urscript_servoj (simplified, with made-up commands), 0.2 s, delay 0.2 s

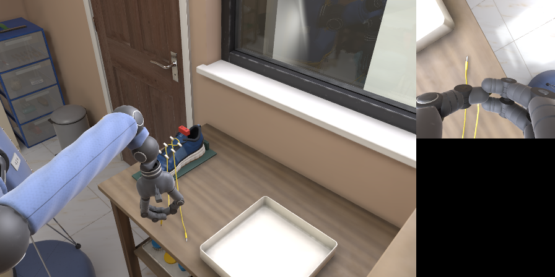R joints 160 64 -145 126 -84 20 -26, 564 -486 94, 10 -7 -99, -97 22 -11, 0, tips 0 -7 158, 15 4 159, -15 5 160. Torso joints 398. Base. Camera 374 -1256 961, 33 74 -59, 91 -42 -2
servoj([2.7895, 1.1104, -2.5351, 2.2076, -1.4603, 0.3465, -0.4614])
rq_move(255)
set_thumb([0.000, -0.007, 0.158])
set_index([0.015, 0.004, 0.159])
set_middle([-0.015, 0.005, 0.160])
set_torso([0.398])
set_base([0.000, 0.000, 0.0000])

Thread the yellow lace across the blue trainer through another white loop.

servoj([2.7750, 1.1397, -2.5445, 2.2265, -1.4649, 0.3188, -0.6833])
set_thumb([0.000, -0.002, 0.155])
set_index([0.015, 0.000, 0.158])
set_middle([-0.015, -0.001, 0.157])
set_base([0.000, 0.000, -0.0002])
